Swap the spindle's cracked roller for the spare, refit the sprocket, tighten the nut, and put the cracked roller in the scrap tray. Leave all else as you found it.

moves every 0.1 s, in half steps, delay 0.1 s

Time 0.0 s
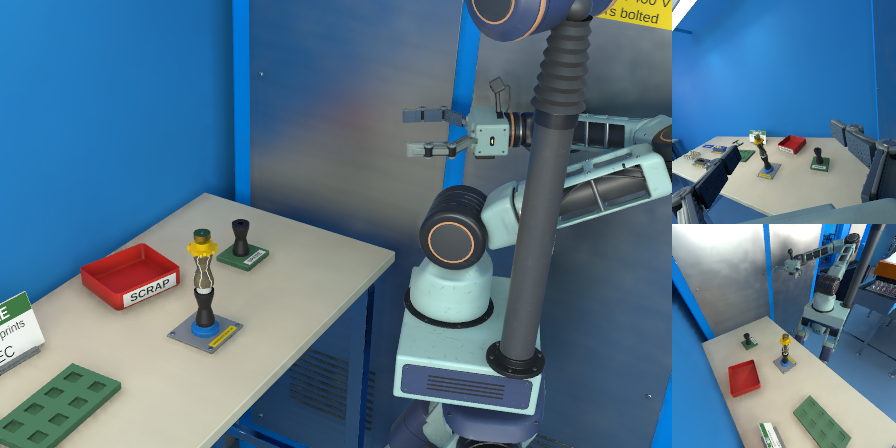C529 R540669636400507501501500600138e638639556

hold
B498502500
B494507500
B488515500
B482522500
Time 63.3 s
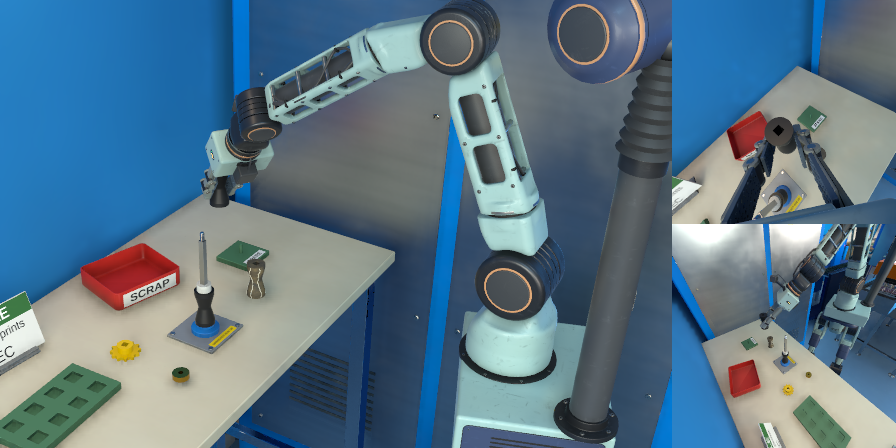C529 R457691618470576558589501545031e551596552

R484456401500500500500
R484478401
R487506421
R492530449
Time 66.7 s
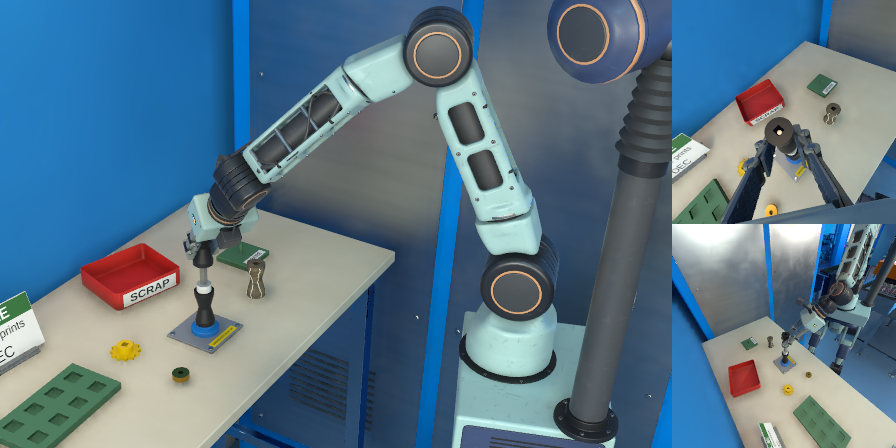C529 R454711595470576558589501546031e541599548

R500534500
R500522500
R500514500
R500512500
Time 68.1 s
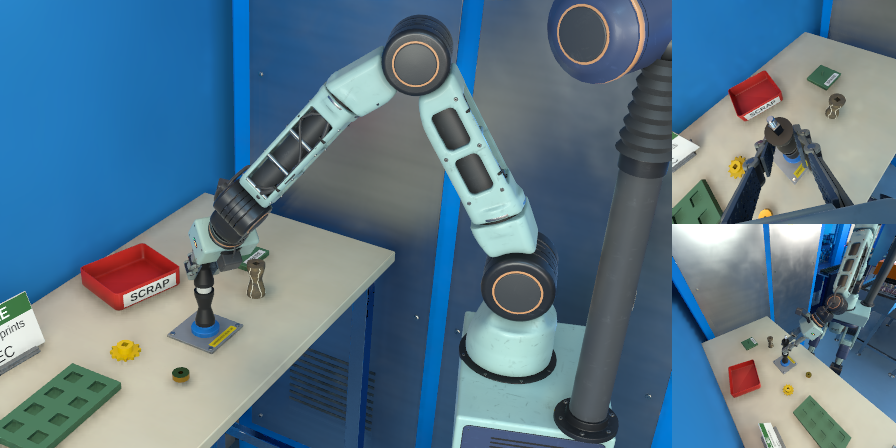C529 R454720595470576558589501546038e535602548

hold
hold
hold
R502500495
R512496476
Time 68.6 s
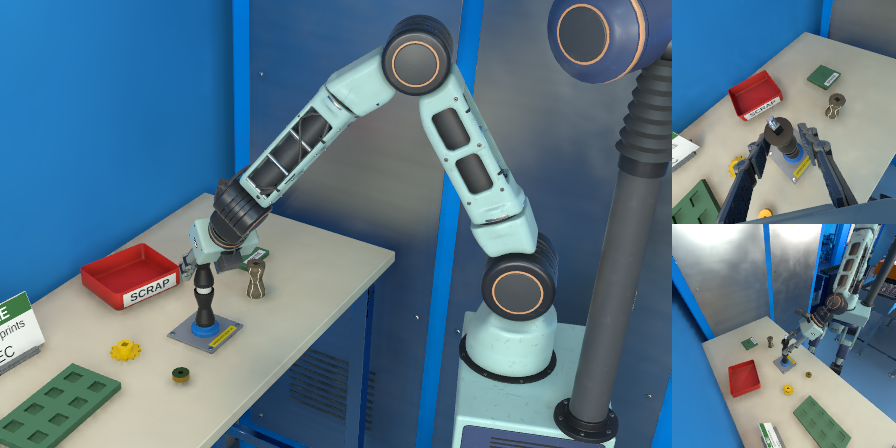C529 R454720594470576558589501546050e535602548

R520492459
R525488451
R519490451500498500500
R505494448500492500500
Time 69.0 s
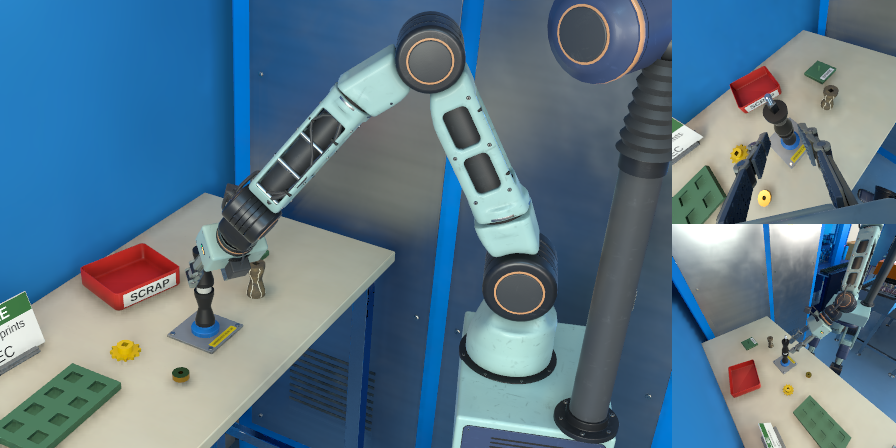C529 R459717585469576557588501547050e540600544

R487504451502488499503
R458518455503484501500
R436532465503480501504
R423540480501478502500
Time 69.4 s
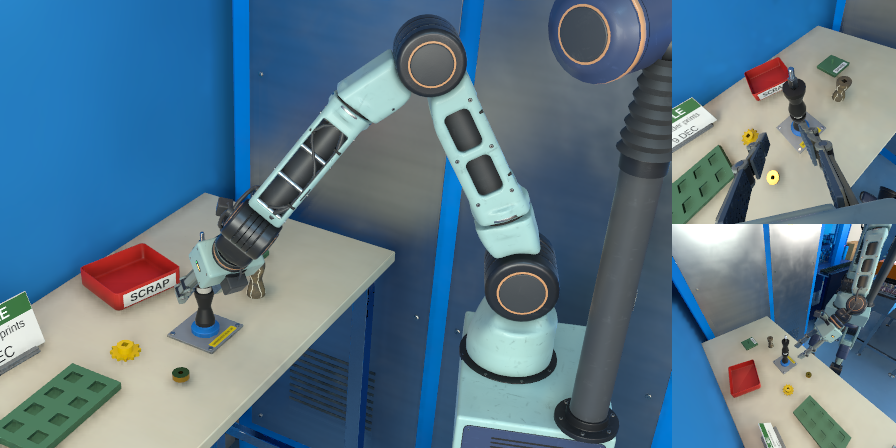C529 R451721575462575555582500557054e535602542

R418544494501478502500
R418544505501476502500
R419544509501476502500
R425542513502478504500
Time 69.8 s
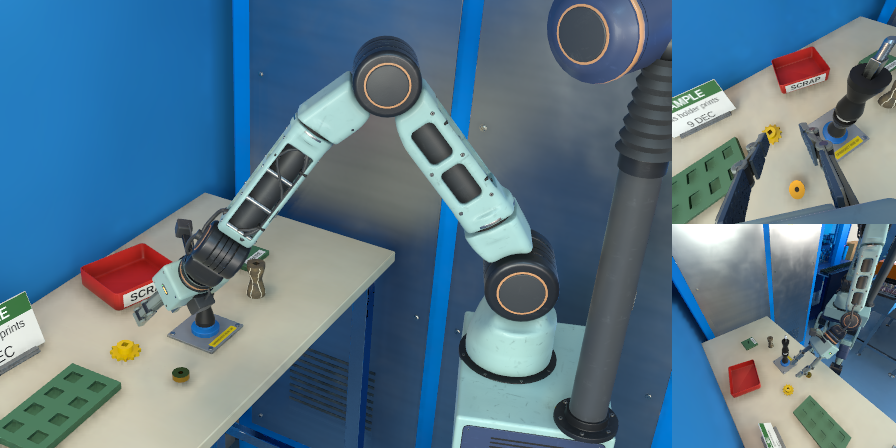C529 R433731575453574548572500570055e522611544

R432536514502482504500
R451526513501486502500
R470514510501490502500
R487506505
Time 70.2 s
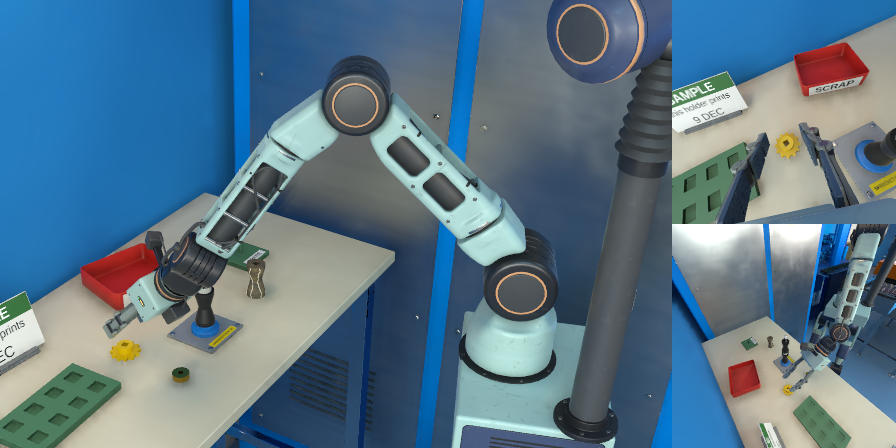C529 R422737577447573543564500577055e515618546

hold
R500500500
hold
hold
R499524498500506500490
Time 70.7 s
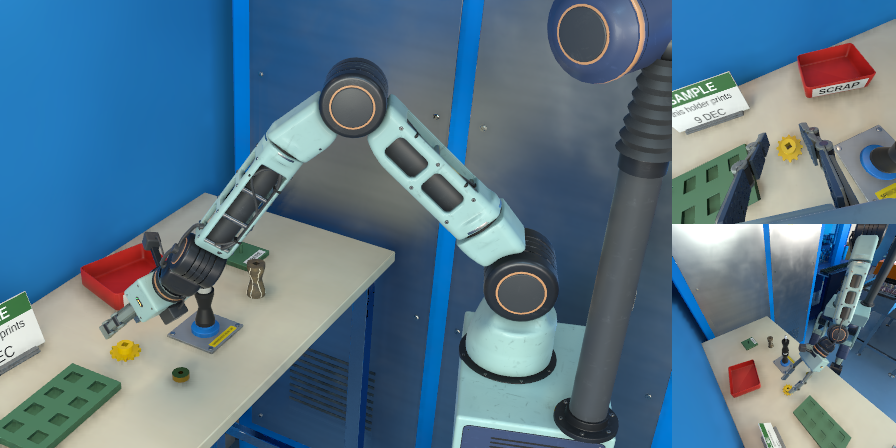C529 R422737577446573543563501577055e514618547

R501546497500510500487
R499542498
R500524500500502500497
R503514501
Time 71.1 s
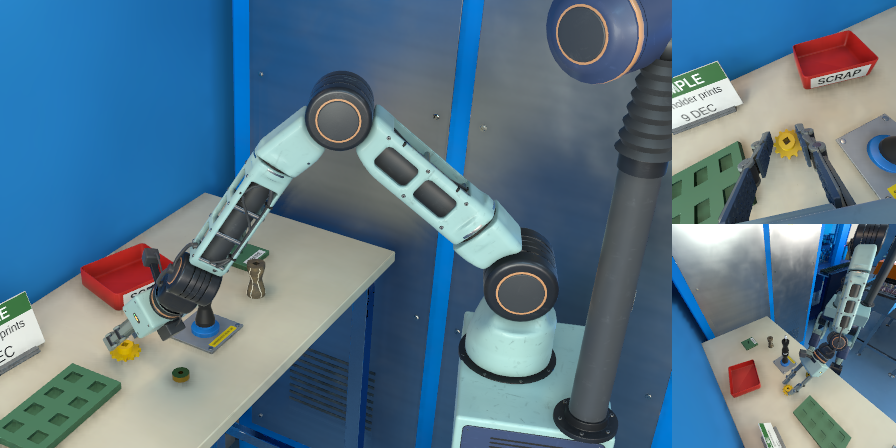C529 R422745577449573545567501574040e509623546

R500514500
R500510500
hold
hold
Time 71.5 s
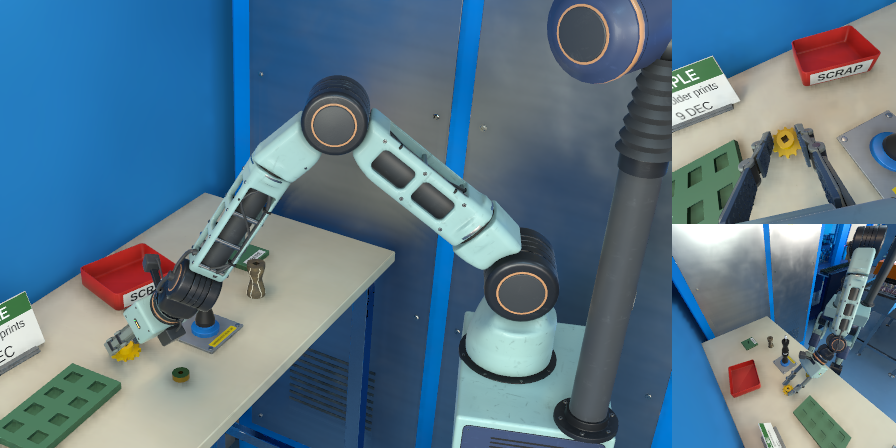C529 R422747577449573545567501574040e508624546

R500500500500500500482
hold
hold
hold
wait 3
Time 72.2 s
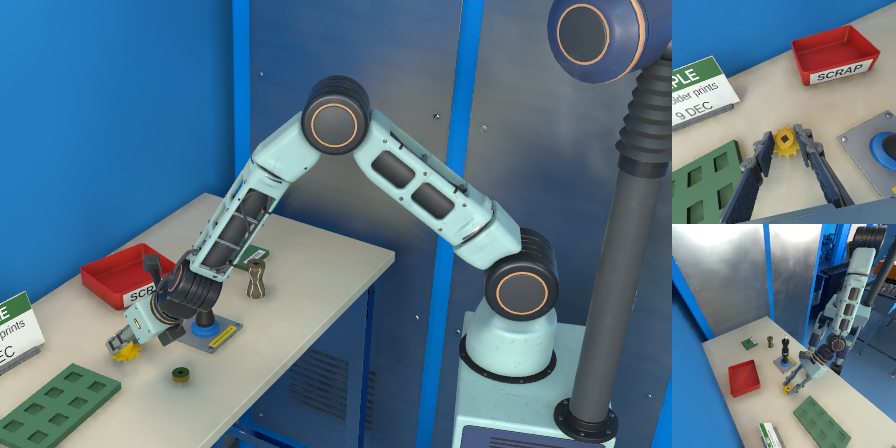C529 R422747577449573545567501574028e508624546

hold
hold
R500500500500500500494
hold
hold
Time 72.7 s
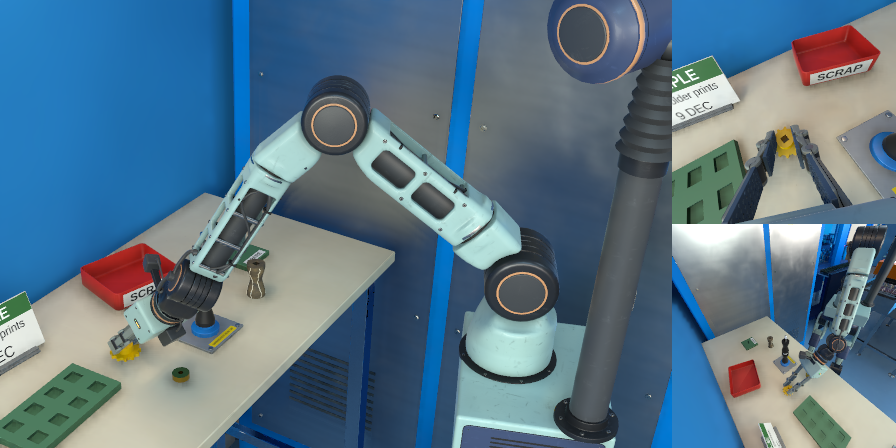C529 R422747577449573545567501574027e508624546

hold
hold
R500484500
R502466499
R508442503500504500500
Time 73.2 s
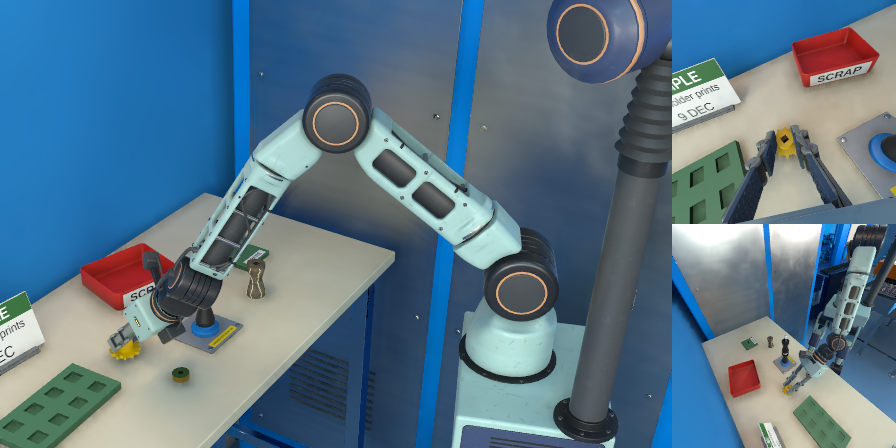C529 R422745577449573545567501574027e509624546

R516422508500506500500e545452503
R522406513500506500500e559444508
R528398517500506500500
R533396517500508500500
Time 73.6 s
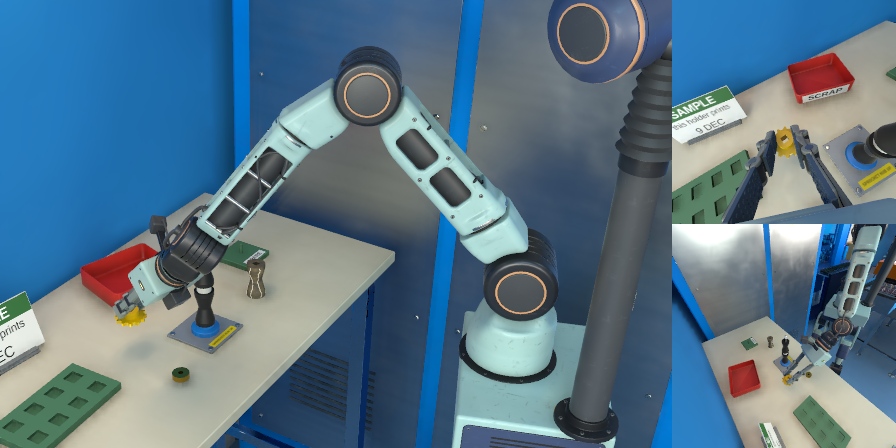C529 R427724579450572548570501571027e523610547

R536396520499508498500
R539398523499508498500
R544402523500508500500
R552406526500508500500
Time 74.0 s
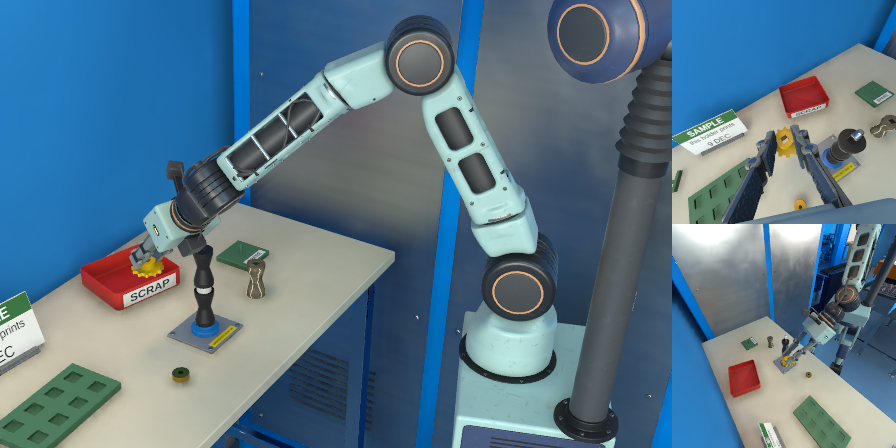C529 R435702584453573550574501567027e540600547

R560412532500508500500
R566432536500508500500
R571458536500506500500
R558496531499506498500
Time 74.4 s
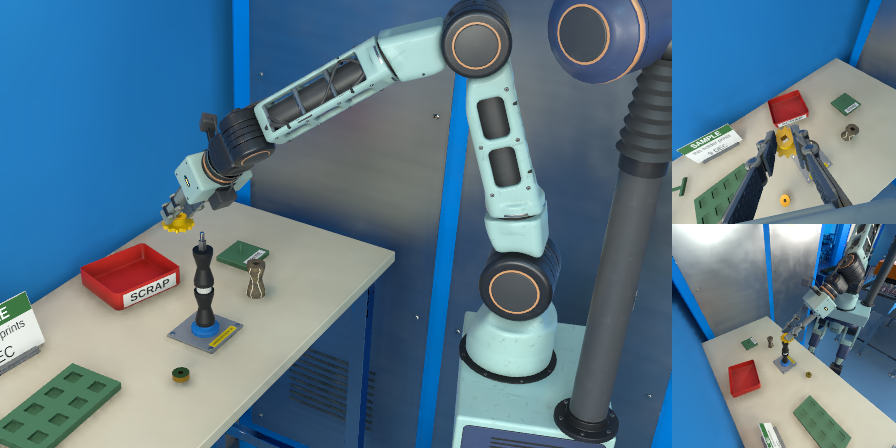C529 R449687591455573552577502564027e557594545

R539524523
R517532510500502500500
R505526502500502500500
R502514499
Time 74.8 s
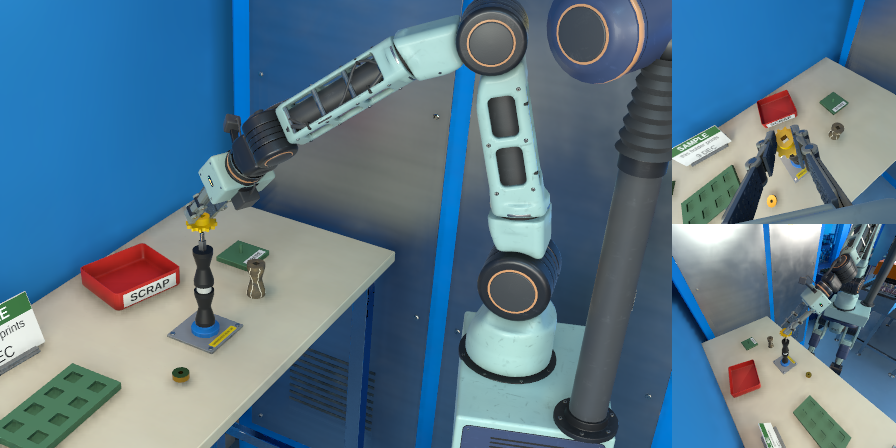C529 R455691594456573553578502562027e559593544

R498504501
hold
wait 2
R500502500
R500504500
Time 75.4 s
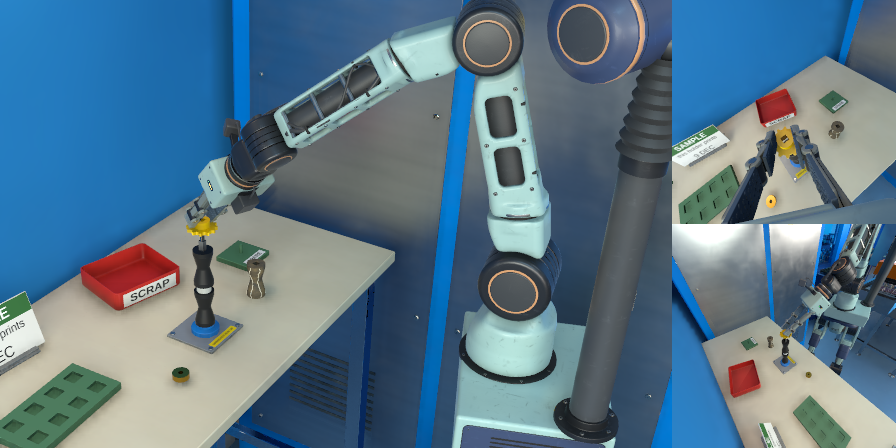C529 R455693594457573553579502562027e557593545

R500508500502498499500
R500510500
R500510500
R500510500
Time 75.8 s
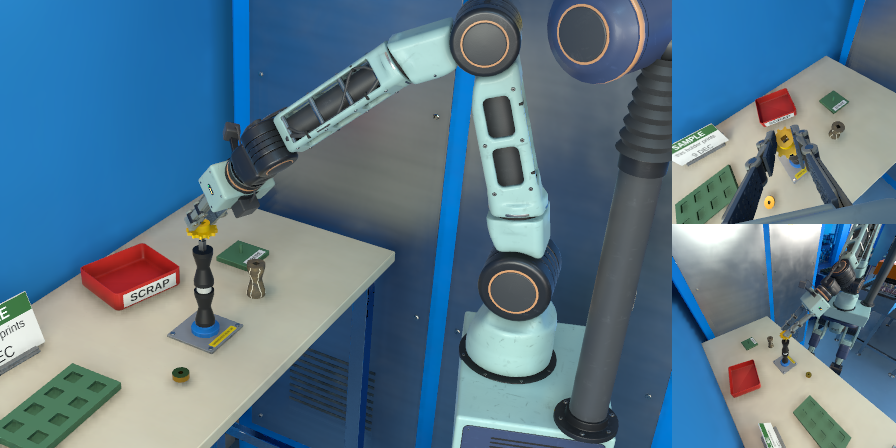C529 R455695594457573553578501563027e556594545

R500510500
R500512500
R500512500
R500510500
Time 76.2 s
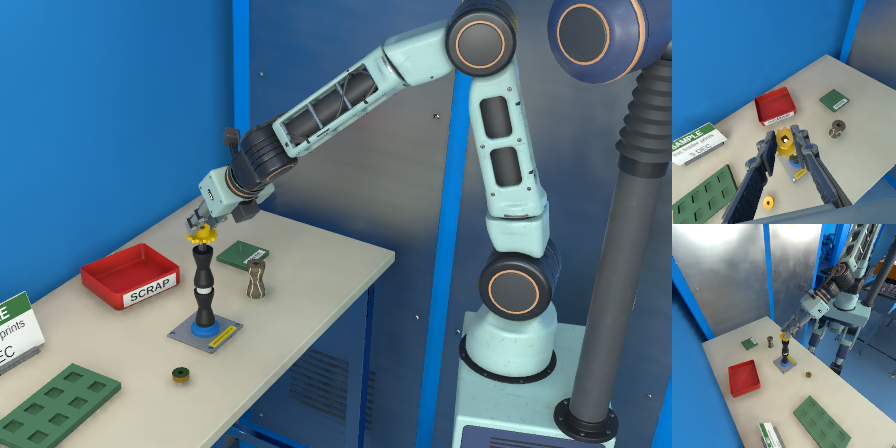C529 R455697594457573553578501563027e555594546

R500510500
R500510500
R500510500
R500510500
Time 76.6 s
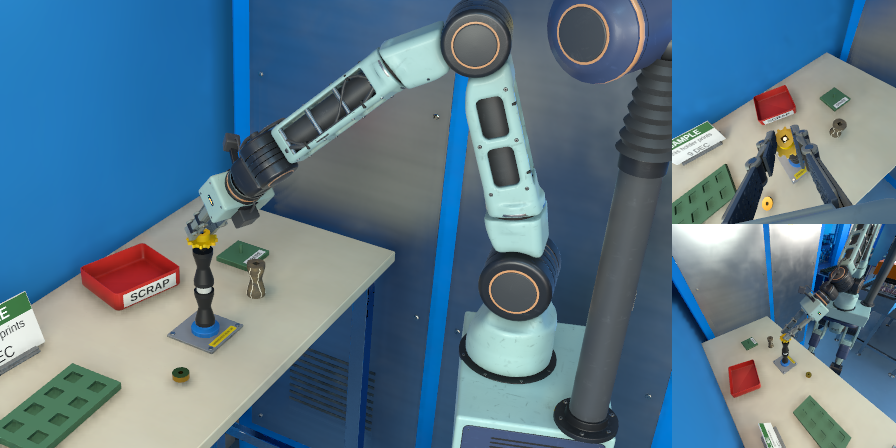C529 R455699594457573553578501563027e553595546

R500512500
R500512500
R500510500
R500510500
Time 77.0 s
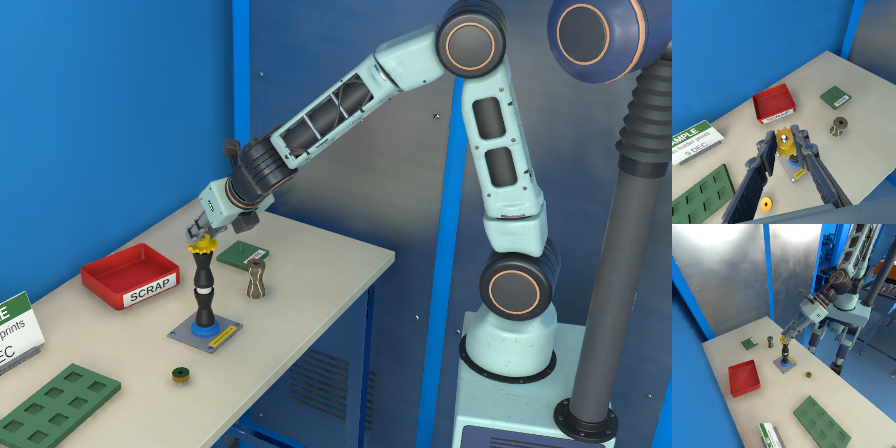C529 R455702594457573553578501563027e552595546

R500510500
R500510500
R500508500
hold
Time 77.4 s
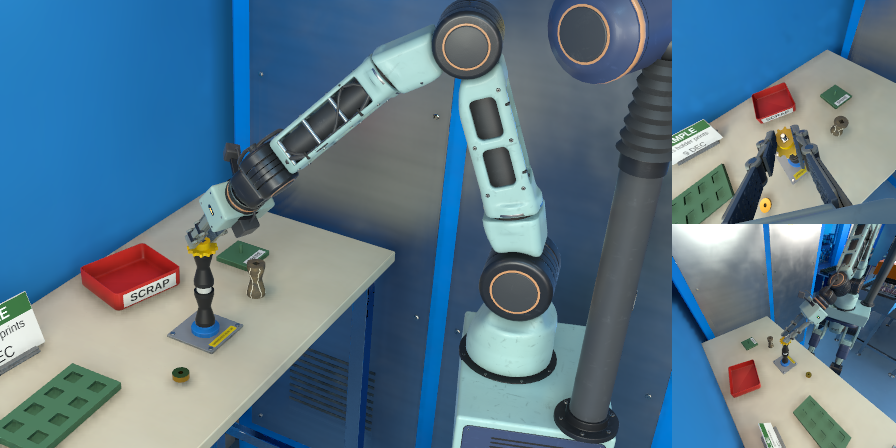C529 R455703594456573553578501563027e551595546

hold
R498500501500500500500
hold
hold
hold
R500500500
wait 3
R500500500500500500513
hold
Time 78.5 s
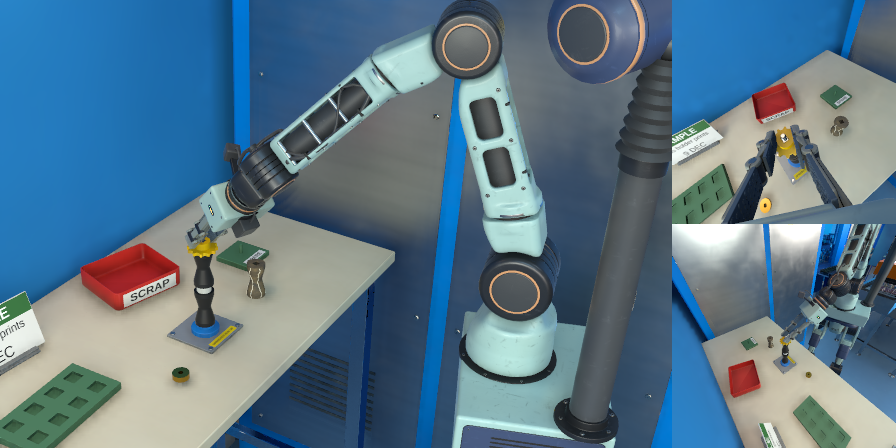C529 R455703594456573553578501563027e551595546

hold
hold
hold
R506486493
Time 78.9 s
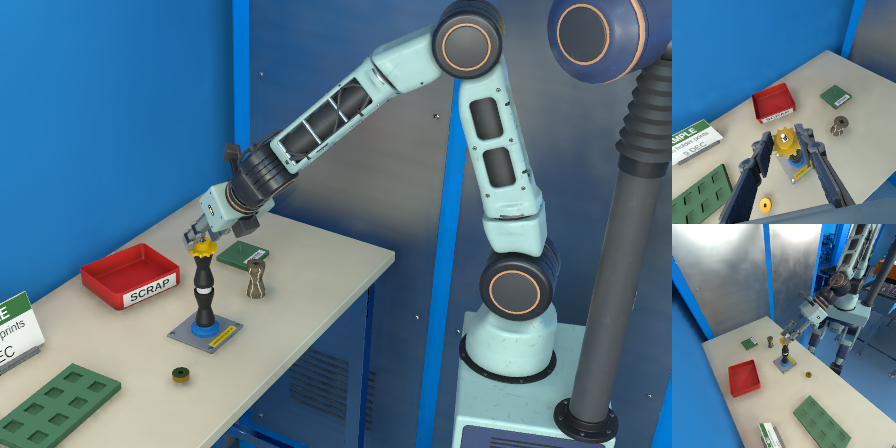C529 R455703594456573553578501563040e551595546

R514462481
R519456466494500496503
R517468456489498489504
R504496446484494483500
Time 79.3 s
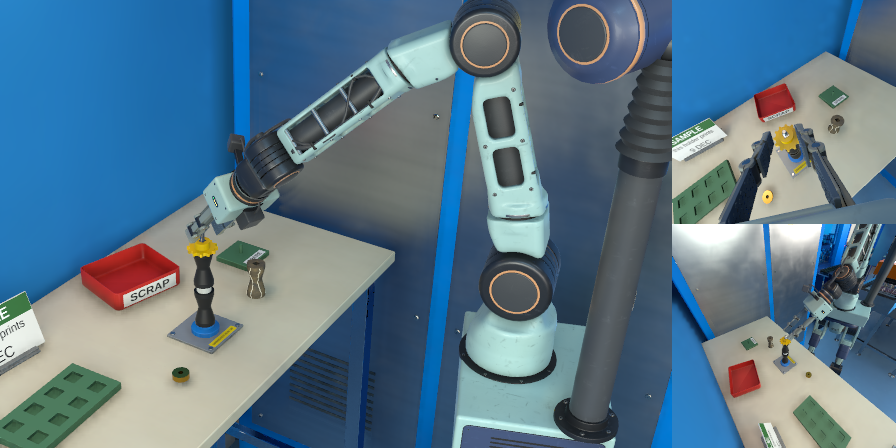C529 R457697590457574552578501563041e557593544

R495526435479492480503
R489552435476492477500
R484568444475492476503
R479578453473490476500
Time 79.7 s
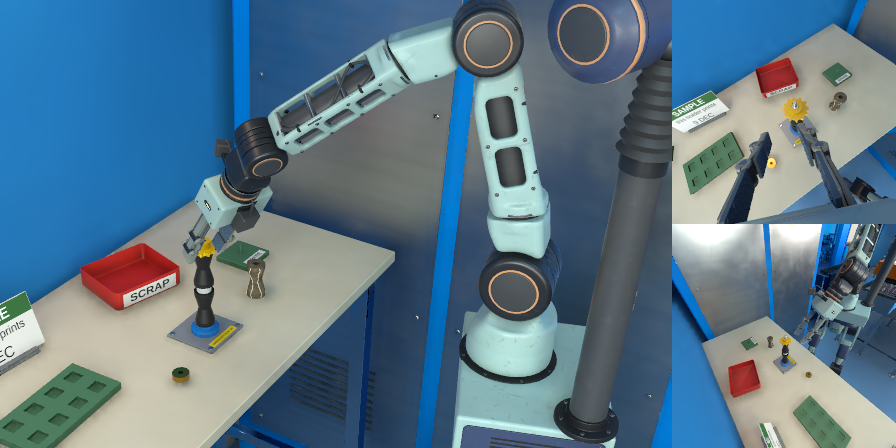C529 R457703576468587537574499567048e551595546

R477584460473490476500
R479584465476490477500
R478584468476492477500
R479582470476492477500
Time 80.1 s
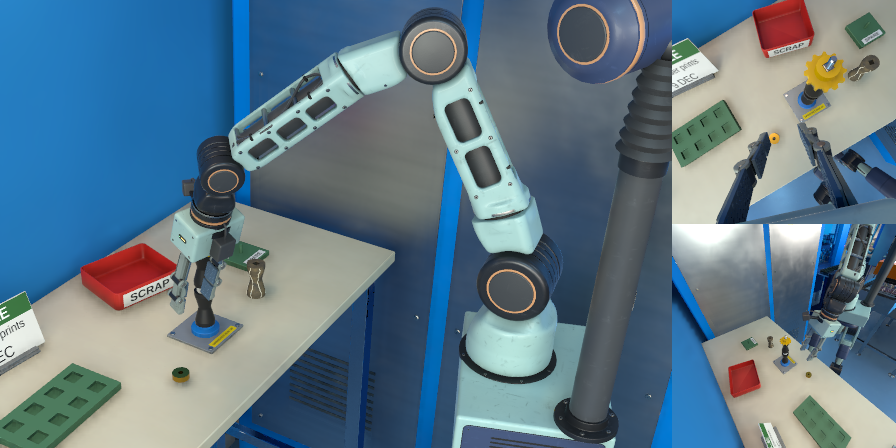C529 R452721567484597518569499572050e534605556

R479578474476492479503
R483566479480492482500
R488546486487494488500
R494526490491498495500
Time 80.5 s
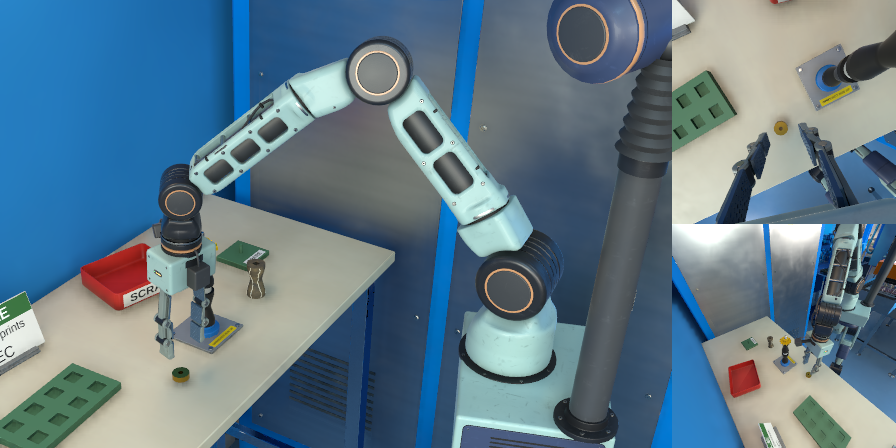C529 R448736562499600501565500576053e520617565

R498508496497500499500
hold
hold
hold
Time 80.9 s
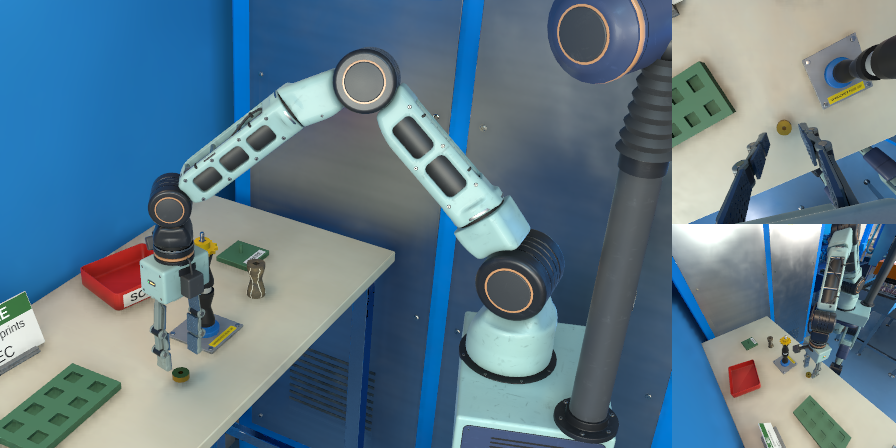C529 R448738561500600499564500577053e519618565

R500526500500500500491
R502548499500500500488
R500544500
R500526500500500500495
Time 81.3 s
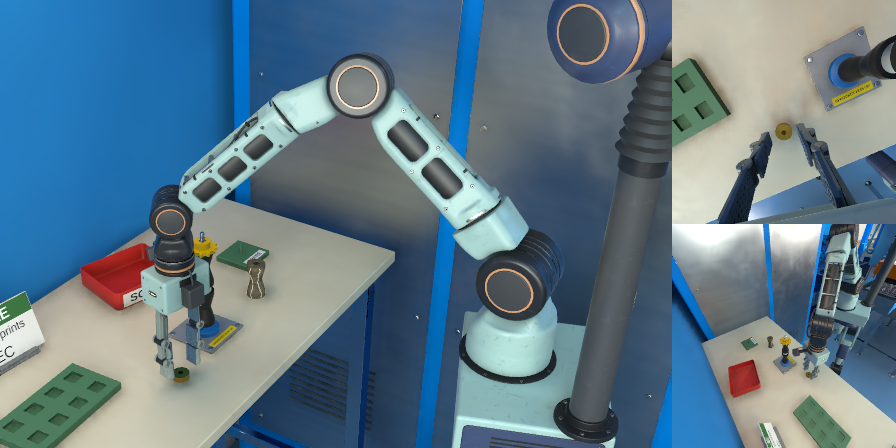C529 R448746561501600499564500577041e516621566

R500516500
R500514500
R500508500
R500502500
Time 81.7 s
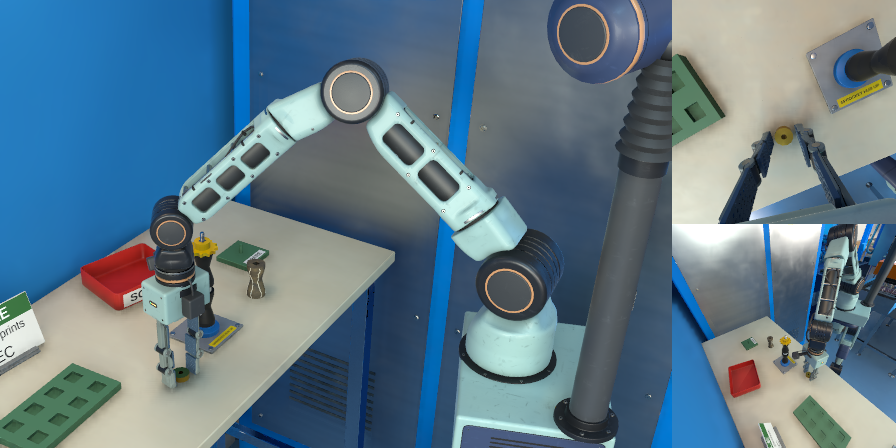C529 R448749561501600499564500577040e515623566

hold
R500500500500500500483
hold
hold
hold
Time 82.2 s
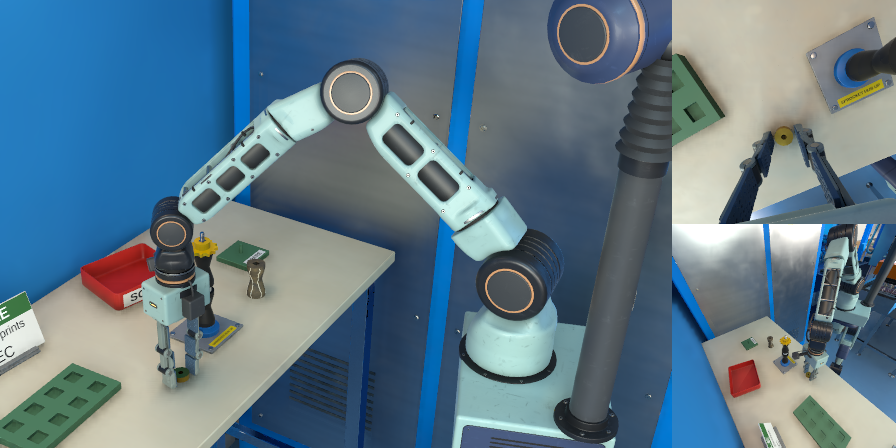C529 R448749561501600499564500577033e515623566

hold
hold
R500500500500500500495
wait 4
R500486500
R501466502
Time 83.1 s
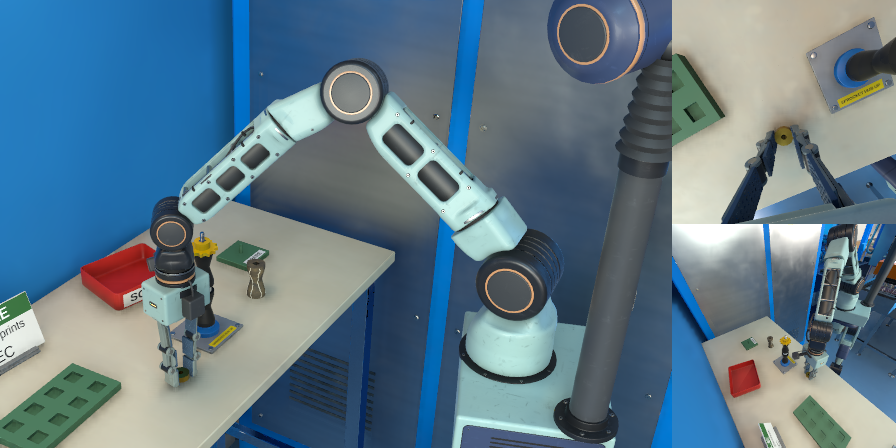C529 R448748561501600499564500577027e516622566

R501440508
R502422514500502500500
R505406522500504500500
R505396528
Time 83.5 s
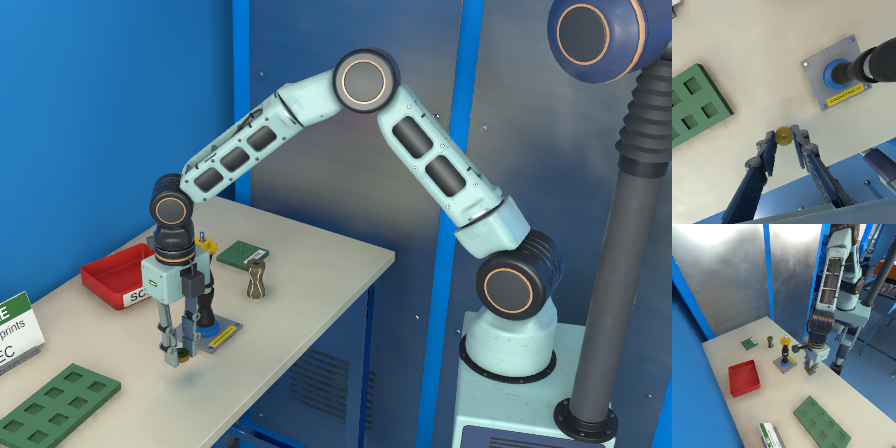C529 R448734563500600499565500576027e523615566

R506394532499504498500
R506398536499504498500
R506396541500504500500
R508398546
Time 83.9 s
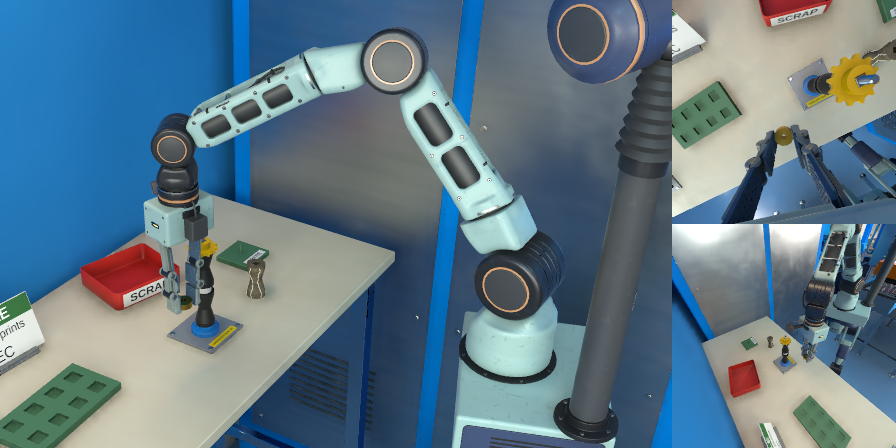C529 R449711570500600499567501574027e532609566

R509404555500504500500
R510416563
R514438572499502498500
R514462576501504497500
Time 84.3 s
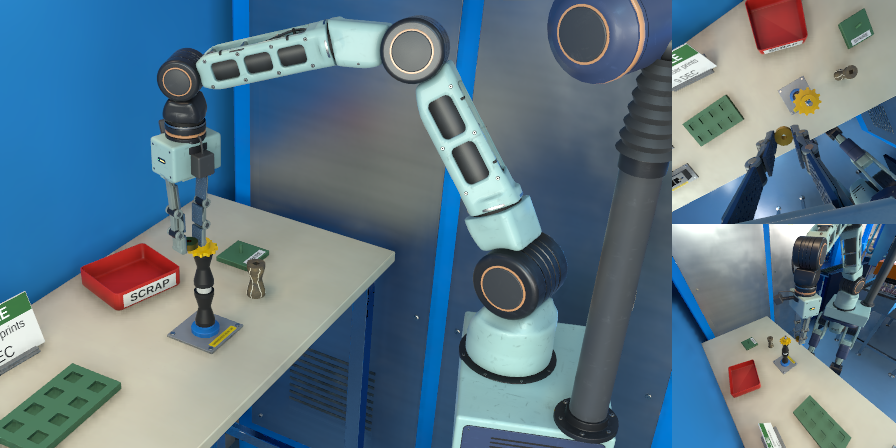C529 R451691583500600499569501573027e537606568

R511498565
R507526543
R503532523
R502524506
